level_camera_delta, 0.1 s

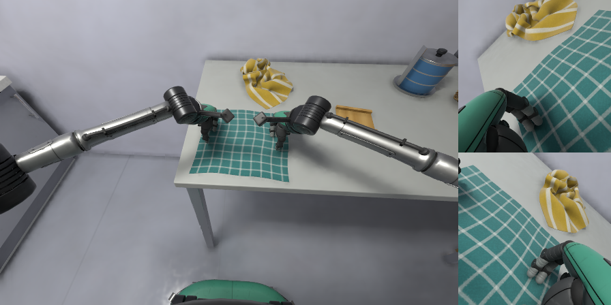R 146 475 424, -3 100 1, -3 -1 100, 36, tips 15 22 125, 24 73 125, 6 73 125, -10 40 66, -21 39 59. L -65 475 454, 1 100 2, -25 2 -97, 37, tips 14 -20 125, 24 -73 126, 6 -72 126, -10 -40 66, -21 -39 59. Base. Head 3 46. Camera 491, 0 79 62, 100 1 0

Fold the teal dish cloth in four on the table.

R500501500500500500499t500501500i500499500m500499500r500500500l500500500 L500503500500500500498t501498500i500502500m500501500r500500500l500500500 B500500500
